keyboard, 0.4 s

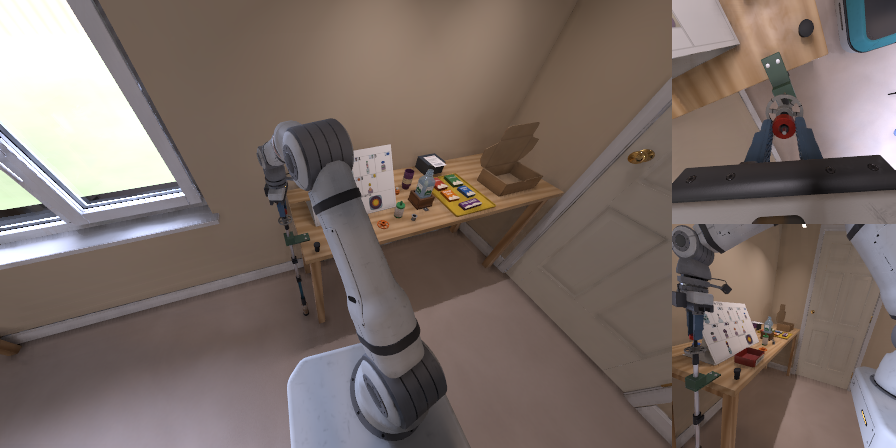R -199 566 627, -1 100 1, 2 1 -100, 27. Camera 749, 0 71 70, 100 0 0

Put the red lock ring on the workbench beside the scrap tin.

> d10 r34 w2 e13 x27
